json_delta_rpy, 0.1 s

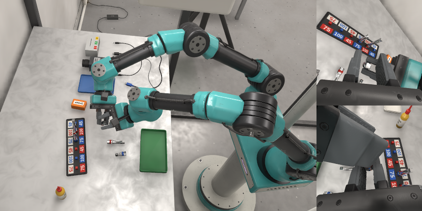R 789 -43 134, 7 83 -55, 97 7 23, 16. L 781 -16 174, 83 -8 -54, 21 -87 45, 30. Camera 786 555 1092, -20 -56 -81, -98 15 13

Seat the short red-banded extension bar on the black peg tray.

{"right": {"grip": 0.00}, "left": {"position": {"x": 0.4, "y": -0.2, "z": -0.4}}}
